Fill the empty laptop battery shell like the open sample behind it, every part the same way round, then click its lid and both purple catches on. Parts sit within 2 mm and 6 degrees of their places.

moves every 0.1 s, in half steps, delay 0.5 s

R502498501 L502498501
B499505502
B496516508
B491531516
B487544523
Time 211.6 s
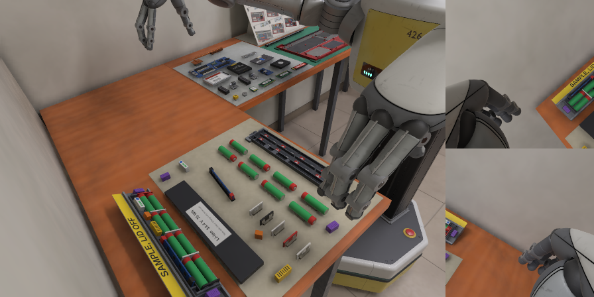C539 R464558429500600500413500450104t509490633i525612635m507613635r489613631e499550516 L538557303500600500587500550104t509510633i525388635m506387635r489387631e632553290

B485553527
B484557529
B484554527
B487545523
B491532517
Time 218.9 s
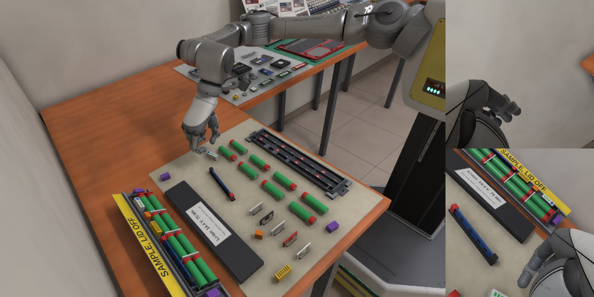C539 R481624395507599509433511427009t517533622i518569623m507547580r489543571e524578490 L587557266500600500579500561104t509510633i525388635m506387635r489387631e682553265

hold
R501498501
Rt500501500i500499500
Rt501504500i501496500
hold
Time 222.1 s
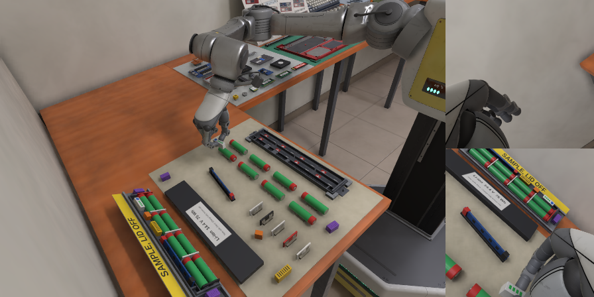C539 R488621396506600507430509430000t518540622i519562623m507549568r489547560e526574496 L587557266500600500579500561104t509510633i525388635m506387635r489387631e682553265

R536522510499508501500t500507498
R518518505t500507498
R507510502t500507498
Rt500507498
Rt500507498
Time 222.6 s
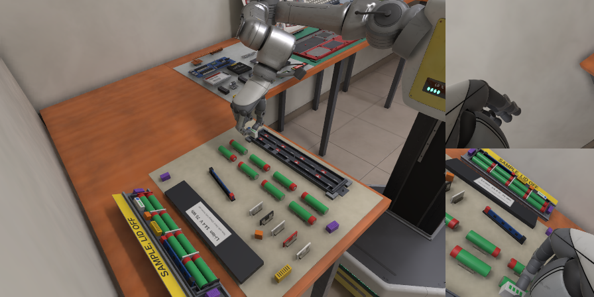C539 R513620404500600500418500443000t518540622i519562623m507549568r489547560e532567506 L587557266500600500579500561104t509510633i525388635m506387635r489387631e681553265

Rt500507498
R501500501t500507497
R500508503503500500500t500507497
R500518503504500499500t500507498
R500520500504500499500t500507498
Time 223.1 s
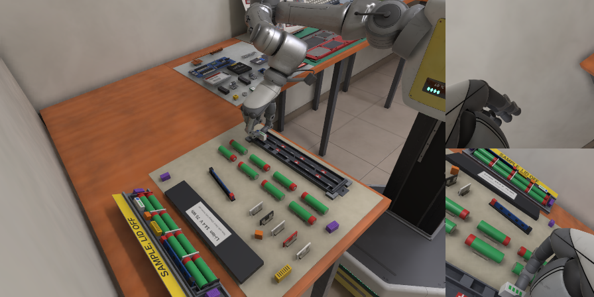C539 R518624405500600499416499446000t518540622i520562623m507549568r489547560e533568507 L587557266500600500579500561104t509510633i525388635m506387635r489387631e681553265

R500516500t500507498
R501512501t500507498
R503510503t500507498
R501506501t500507498
Rt500507498
R503500500t500507498
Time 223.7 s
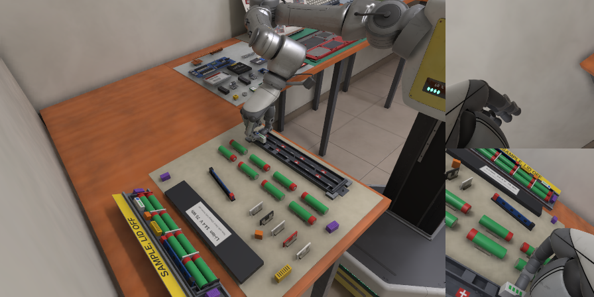C539 R517627405501600501416501446000t518540622i520562623m507549568r489547560e532570506 L587557266500600500579500561104t509510633i525388635m506387635r489387631e681553265

Rt500505498i501494497
Rt500502499i500498499
R501498501t500499500i500501500
hold
Rt500499500i500501500
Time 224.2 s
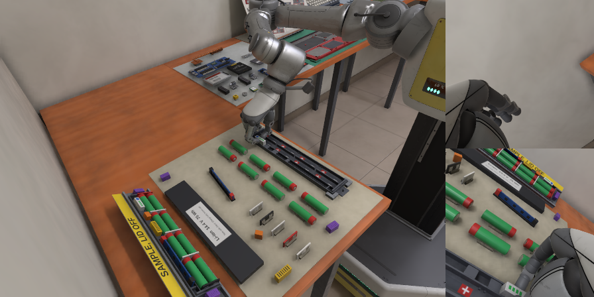C539 R517629406501600502416501446000t518540622i520562623m507549568r489547560e532571506 L587557266500600500579500561104t509510633i525388635m506387635r489387631e681553265

Rt500499500i500501500
Rt500497500i500503500
hold
Rm500499502r500499502
Rt500499500i499501500m500498507r500498505
Rt500499500m500498508r500499506
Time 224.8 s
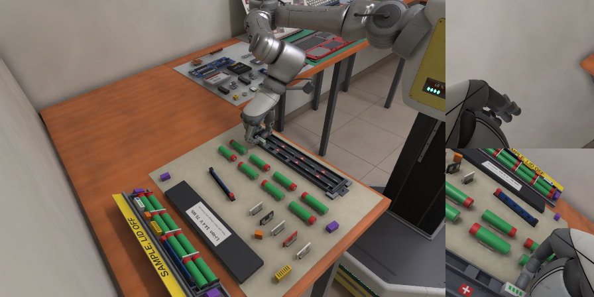C539 R517629406501600502416501446002t518538622i520564624m507549568r489547560e532571506 L587557266500600500579500561104t509510633i525388635m506387635r489387631e681553265

Rm500499508r500499506
Rm500500506r500499505
Rr500498505
Rr500499503
R501496501m500501501
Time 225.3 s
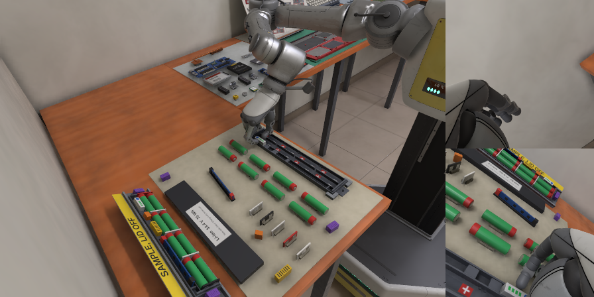C539 R517629406501600502416501446006t517535622i520567624m507548569r489546561e532571506 L587557266500600500579500561104t509510633i525388635m506387635r489387631e681553265

R503486500
R503472500i500499500
R496462493500502500500t500502500i500497499
R487458482499502501500t500501500i500499500
R471462462499504501500
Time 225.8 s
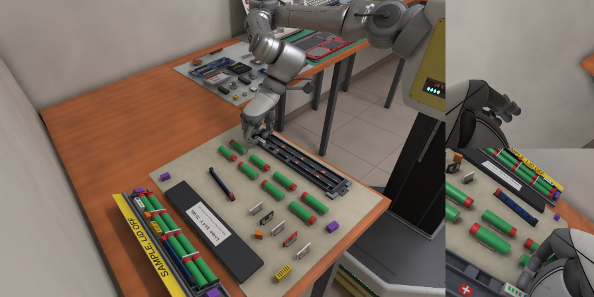C539 R517629406501600502416501446006t517535622i519567624m507547579r489543571e532571506 L587557266500600500579500561104t509510633i525388635m506387635r489387631e681553265

R456466443497508503500
R441476426497510503500
R433486417497510506500
R431494414497510506500
R432500416497510506500
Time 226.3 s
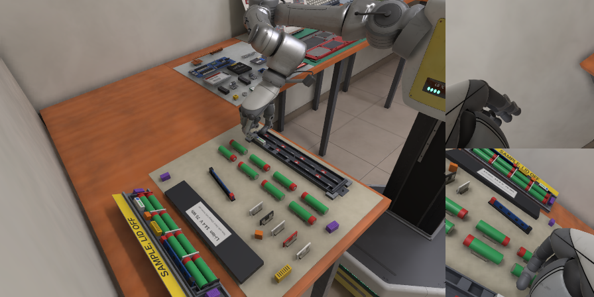C539 R516623404500600501415501447005t517535622i519565623m507547580r489544571e531569504 L587557266500600500579500561104t509510633i525388635m506387635r489387631e681553265

R441504426497510506500
R455506441497508506500
R467506460497506506500
R479504476
R491502490497502503500
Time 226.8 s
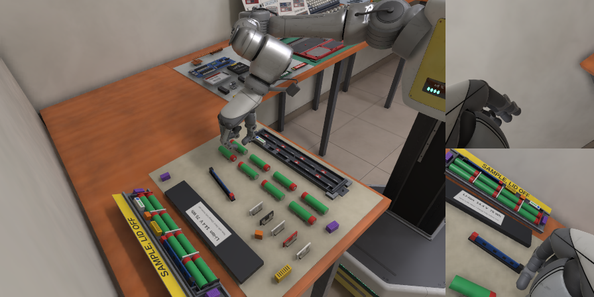C539 R501618385498600499411498454005t517536622i519566624m507547580r489544571e522576485 L587557266500600500579500561104t509510633i525388635m506387635r489387631e681553265

hold
hold
hold
hold
hold
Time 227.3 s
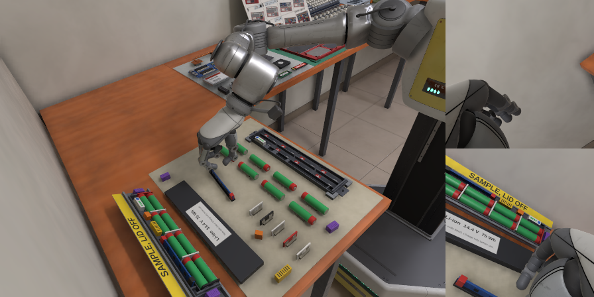C539 R489619371496600498409496459005t517536622i519566624m507547580r489544571e518579470 L587557266500600500579500561104t509510633i525388635m506387635r489387631e682553265

hold
R500500503
hold
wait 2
R503516497
R503532494
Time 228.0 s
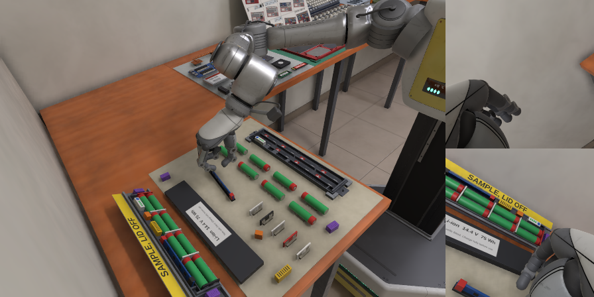C539 R489619370495600497409494460005t517535622i519566624m507547580r489544571e518580470 L587557266500600500579500561104t509510633i525388635m506387635r489387631e682553265

R502542493
R502538493
R502530496
R503520497
R501512499
R503506500
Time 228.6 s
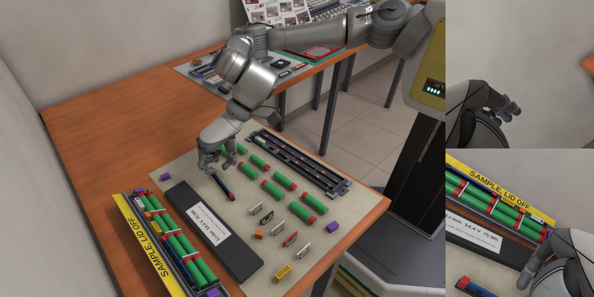C539 R489622370495600497409495460005t517535622i519566624m507547580r489544571e518581469 L587557266500600500579500561104t509510633i525388635m506387635r489387631e682553265

R501502501
hold
hold
Rt500501500i500498500
Rt500504500i500495500
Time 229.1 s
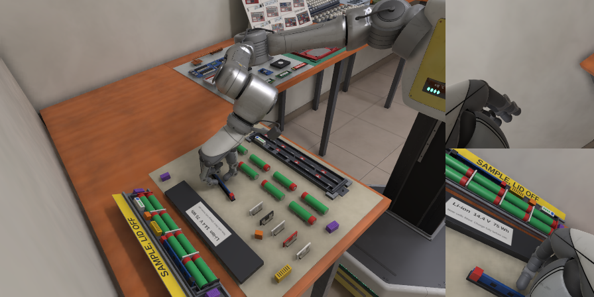C539 R489630368495600497409495460005t517535622i519566624m507547580r489544571e518585468 L587557266500600500579500561104t509510633i525388635m506387635r489387631e682553265

hold
Rt501504500i501495500
Rt501504500i501495500
Rt501504500i501495500
Rt500504501i500495500
Rt500499500i500499499
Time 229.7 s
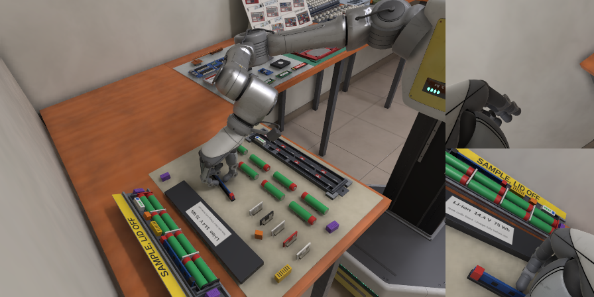C539 R489631368495600497409494460002t518537622i519563624m507547580r489544571e518585468 L587557266500600500579500561104t509510633i525388635m506387635r489387631e682553265

Rt500503499i500496498
Rt500506497i501493496m500500496r500500497
Rt501509496i502492495
Rt501508497r500500497
Rt501509497i502492496m500500497r500500497
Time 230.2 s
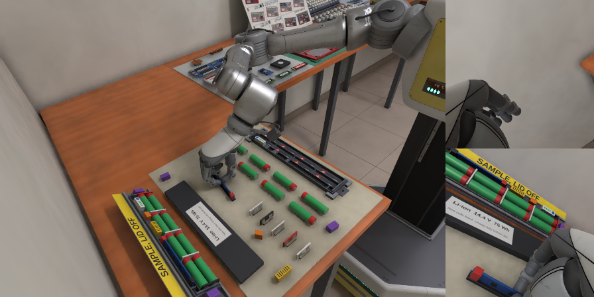C539 R489631368495600497409494460000t518542622i520558625m507547580r489544571e518585468 L587557266500600500579500561104t509510633i525388635m506387635r489387631e682553265

Rt501508497m500500497r500500497
Rt501508497m500500497r500500497
Rt500508497m500500497r500501497
R501494501
R503490503t500508497i500492496m500500497r500501497
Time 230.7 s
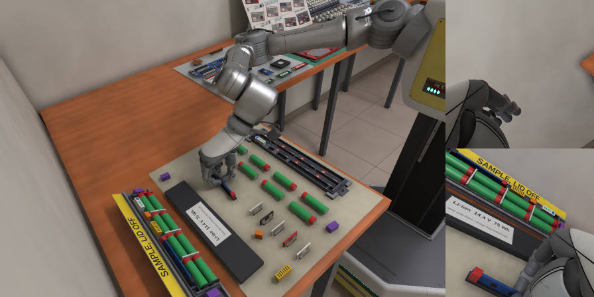C539 R489631368495600497409494460000t518542622i520557623m507547576r489544568e518585468 L587557266500600500579500561104t509510633i525388635m506387635r489387631e682553265

R503482503e500504497
R504474502500502500500t501508497m500500497r500501498e499500493
R511470501500512500500
R520468501500528500500
R533470500501548501500t501508497m500501499r500501499
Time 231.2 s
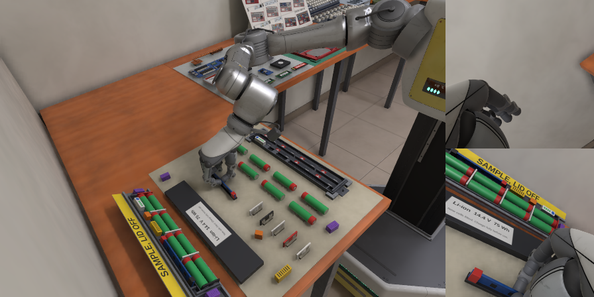C539 R489630369495600497409494460000t518543622i521557624m507548571r489545563e518585468 L587557266500600500579500561104t509510633i525388635m506387635r489387631e682553265

R544474501501566501500e491478422
R555480499501580499500e491454406
R559482500501590499500e494436398
R564486502503594500500e501402388 Le497502500
R564488502503596500500e514374387
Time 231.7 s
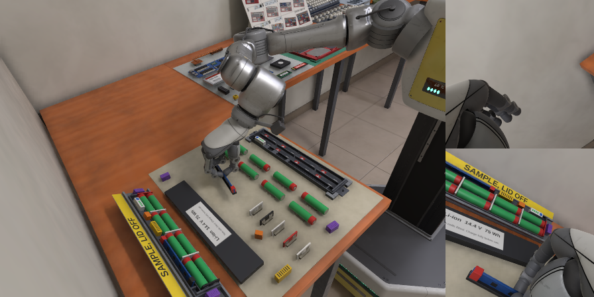C539 R491624369495600497404494473000t518543622i519557624m507548568r489546561e518584466 L587557266500600500579500561104t509510633i525388635m506387635r489387631e682553265

R561488504503598500500e527376392
R559486506501598499500e532404404
R559490506501598499500e529442422
R561494504501598499500e524468438
R561498504500596497500e521476451
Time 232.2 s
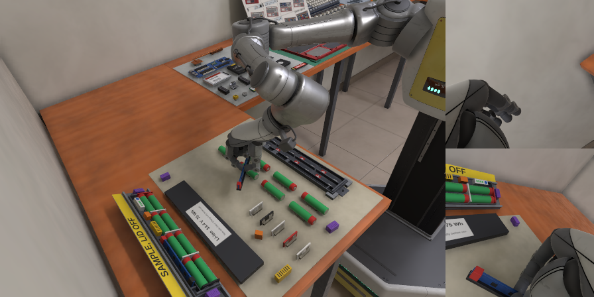C539 R506620369495600501411495545000t518543622i519557624m507549568r489546560e516570444 L587557266500600500579500561104t509510633i525388635m506387635r489387631e682553265

R561500504500596497500e519470467
R561502504500598497500e515470481
R559504506500598497500e504484502
R559508506499596499500e489510524
R556510506497592497500e481520542
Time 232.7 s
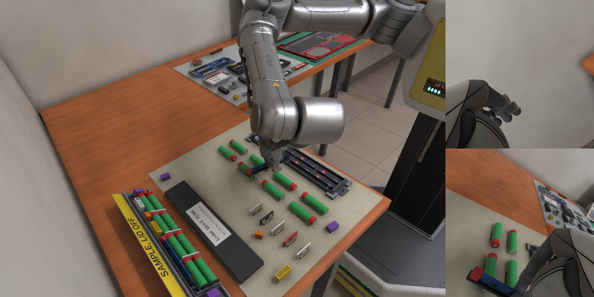C539 R521618369497600505476494597000t518543622i519557624m507549568r489546560e523548423 L587557265500600500579500561104t509510633i525388635m506387635r489387631e682553265

R548514505499578496500
R537516505499562496500
R525516504499540499500t500508497
R514514504499524499500t500508497
R507508502t500508497
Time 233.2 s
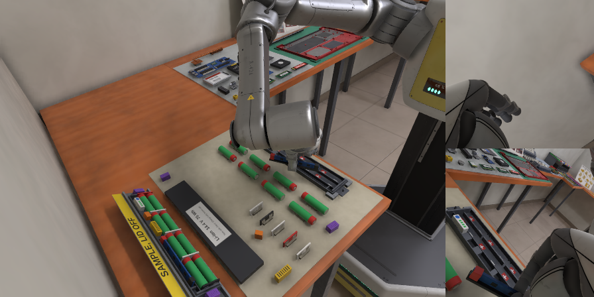C539 R537620370501600506557495582000t518543622i519557624m507549568r489546560e525543422 L587557265500600500579500561104t509510633i525388635m506387635r489387631e682553265

Rt500508497
R501500501t500508497
Rt500508497
Rt500508497
Rt500508497
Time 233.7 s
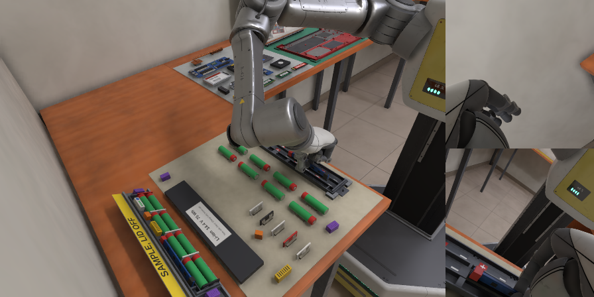C539 R544624370504600504585494553000t518543622i519557624m507549568r489546560e521546430 L587557265500600500579500561104t509510633i525388635m506387635r489387631e682553265

R500504503t500508497
R500514503497500503500t500508497
R501518501t500508497
R501518501t500508497
R501514501t500508497
R500512503t500508497
R500508503t500508497
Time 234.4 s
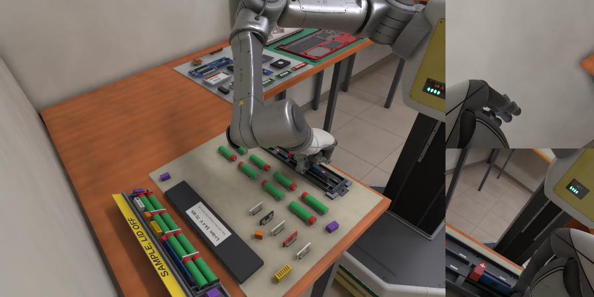C539 R544625370505600504585494552000t518543622i519557624m507549568r489546560e521547431 L587557265500600500579500561104t509510633i525388635m506387635r489387631e682553265

Rt500508497
R501502504t500508497
Rt500508497
Rt500504498i501496498
Rt500501500i500500501
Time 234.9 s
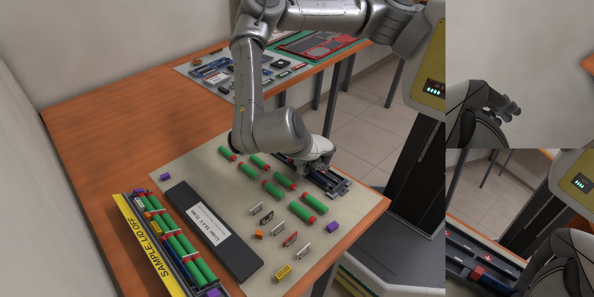C539 R544629370504600503585495553000t518543622i519557624m507549568r489546560e521549430 L587557265500600500579500561104t509510633i525388635m506387635r489387631e682553265

Rt500499500i500501500
hold
Rt500499500i500502500
hold
Rt499495500i499506500m500500501r500500501
Rt499493500i498510500m500499506r500498505
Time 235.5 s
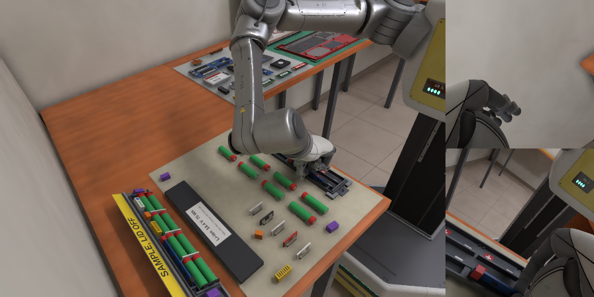C539 R544630370504600503585495553000t518542622i520557624m507549568r489546560e521549430 L587557265500600500579500561104t509510633i525388635m506387635r489387631e682553265

R501500501t499493500i498510501m500498508r500499506
Rt499494501i499504501m499498508r500499506
Ri500499500m499500506r500499506
Rt500501500m500501505
Rt500503500m500500503r500499503
Rt501504500i500499500m500500502
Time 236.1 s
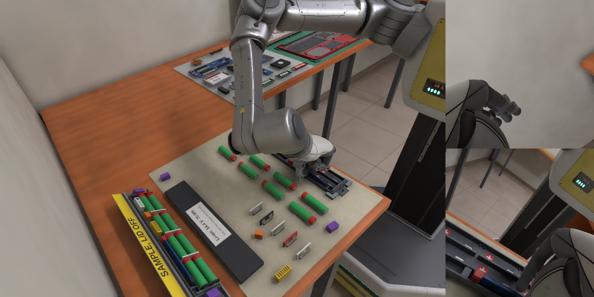C539 R544630370504600503585495553004t517537622i519565623m507548571r489545563e521549430 L587557266500600500579500561104t509510633i525388635m506387635r489387631e682553265

Rr500500501
R500492503
R501480501
R502468496500496500500t500496500i500503500
R498460486501488501500
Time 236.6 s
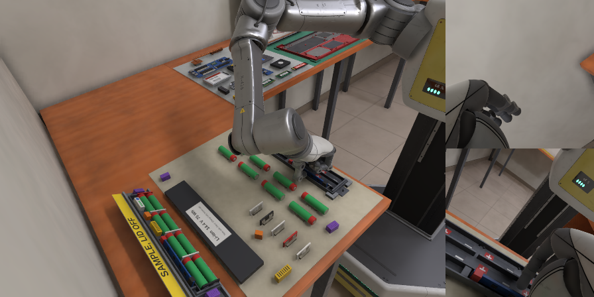C539 R544630370504600503585495553006t517534622i518566624m507547579r489544570e521550430 L587557266500600500579500561104t509510633i525388635m506387635r489387631e682553265

R489462467503474503500
R479468444504458504500
R474476424505444506500e547496379
R471482411507434507500
R472486407507428510500e579496364
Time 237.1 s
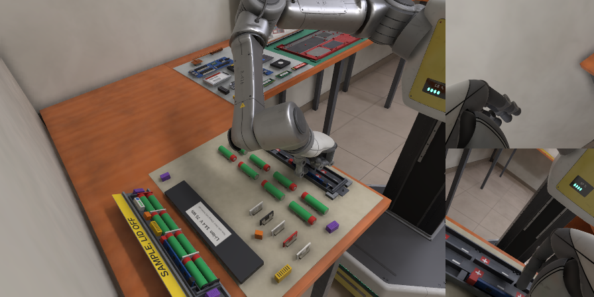C539 R544625369504600503584496554006t517535622i518567624m507547580r489544571e521548430 L587557266500600500579500561104t509510633i525388635m506387635r489387631e682553265

R469490406505426512500e590494373
R469492406501426513500e589500387
R468496408501426513500
R465502408498426513500
R465504408498426513500
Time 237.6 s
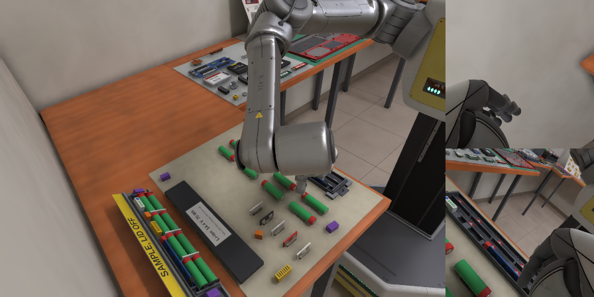C539 R537619352498600507552495585010t517532622i518569624m507547580r489544571e530545408 L587557265500600500579500561104t509510633i525388635m506387635r489387631e682553265

R469504415495432513500
R474504429497442511500
R480504448497454508500
R486504467497468506500
R491502481496480504500
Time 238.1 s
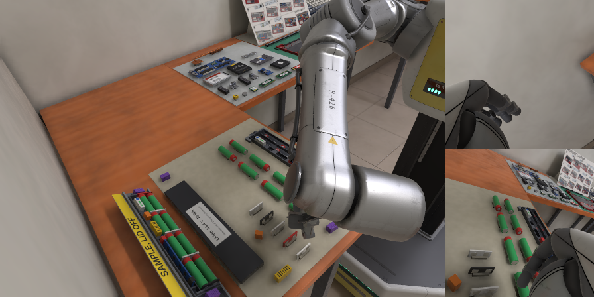C539 R528618327486599503491495599010t517532622i518569624m507547580r489544571e551546381 L587557265500600500579500561104t509510633i525388635m506387635r489387631e682553265

hold
hold
hold
hold
hold
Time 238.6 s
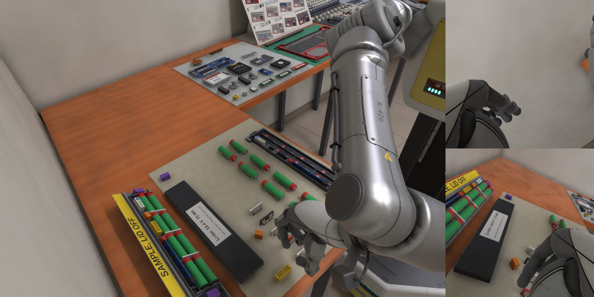C539 R522620311480598495452495587010t517532622i518569624m507547580r489544571e561549373 L587557265500600500579500561104t509510633i525388635m506387635r489387631e681553265

R501500504
R501500507
hold
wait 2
R494514500
R492532497500502500500
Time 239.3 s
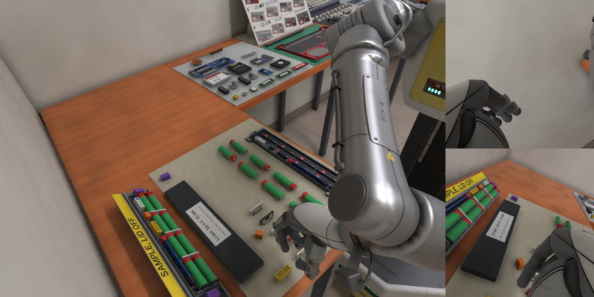C539 R522620311480598493450496586010t517532622i518569624m507547580r489544571e561548373 L587557265500600500579500561104t509510633i525388635m506387635r489387631e682553265

R489542497
R489538497
R492528500
R494518503
R497510503
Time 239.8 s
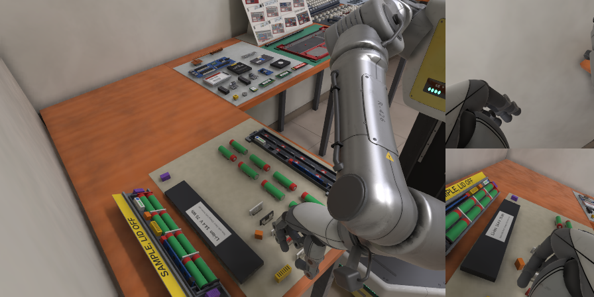C539 R522620311480598493450496586010t517532622i518569624m507547580r489544571e560549373 L587557265500600500579500561104t509510633i525388635m506387635r489387631e682553265

R500506503
hold
hold
Rt500502500i500498500
Rt501505500i500495500
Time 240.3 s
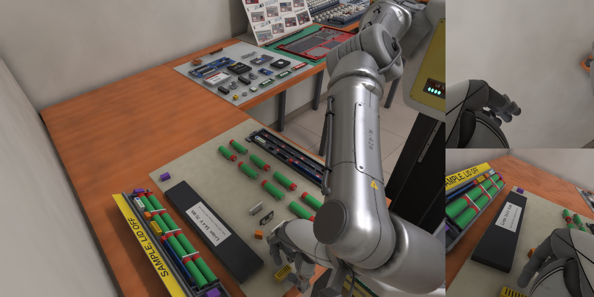C539 R519629309480598493451496587010t517532622i518569624m507547580r489544571e562558371 L587557265500600500579500561104t509510633i525388635m506387635r489387631e681553265

Ri500495500
Rt501505500i501495500
Rt501505500i501494500
Rt501505500
Rt500501499i500499499
Rt500504498i500496497m500500499r500500499
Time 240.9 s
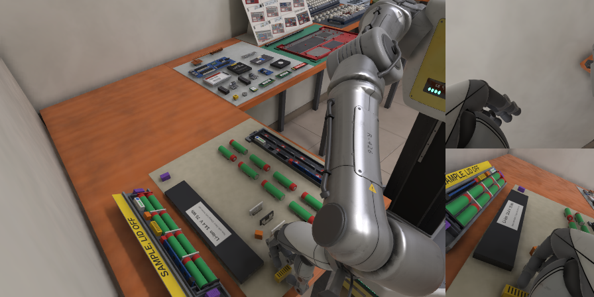C539 R519631309480598493450496587007t517534622i518567624m507547580r489544571e562559371 L587557265500600500579500561104t509510633i525388635m506387635r489387631e682553265

Rt501507497i501492495m500500497r500500497
Rt501509497i502491496
Rt501509497m500500496r500500497
R501498504t500508497m500500497r500500497
Rt501508497m500500497r500500497
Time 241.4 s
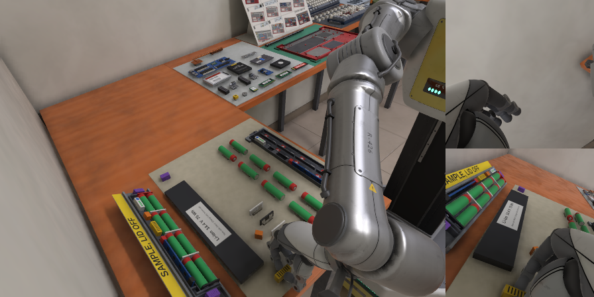C539 R519631309480598493450496587000t518539623i519563625m507547580r489544571e562559371 L587557265500600500579500561104t509510633i525388635m506387635r489387631e682553265

Rt500508497i500492496m500500497r500500497
hold
Rt501508497m500500497r500501497
R501494504
R503490506t501508497m500500497r500501497
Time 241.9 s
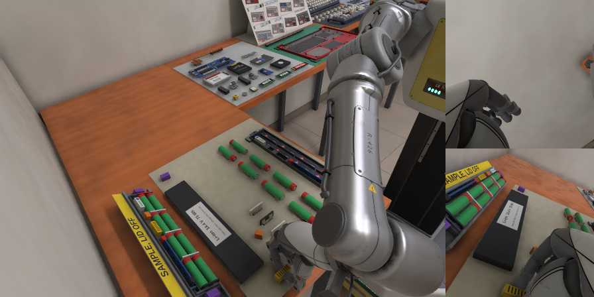C539 R519631309480598493450496587000t518540622i520562624m507547575r489544567e562559371 L587557265500600500579500561104t509510633i525388635m506387635r489387631e681553265

R503482506
R501474507
R503468519500508500500t500508497m500501498r499501499
R507466534500516500500
R508468557500530500500
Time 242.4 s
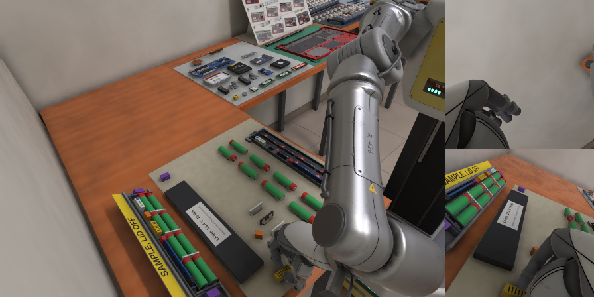C539 R519631309480598493450496587000t518540622i519562623m507547571r489545563e562559371 L587557265500600500579500561104t509510633i525388635m506387635r489387631e681553265

R512472578500542500500
R515478600500554497500
R517480611500562497500
R517486617501566499500t500508497m500501500
R518490616501564499500t500508497
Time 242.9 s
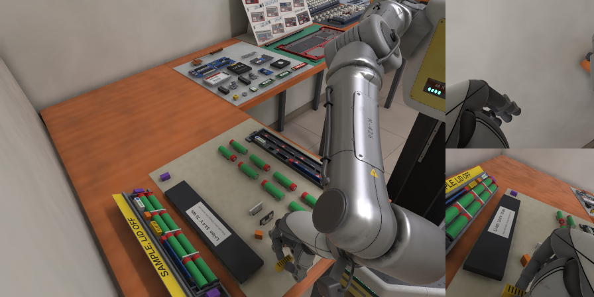C539 R519624312479598494455496589000t518540622i519562623m507548568r489546561e560553373 L587557265500600500579500561104t509510633i525388635m506387635r489387631e682553265

R520494617503566497500t500508497
R517496617503566497500t500508497
R517500617502566496500t500508497
R517504617500564497500t500508497
R515508615500564497500t500508497e451498607
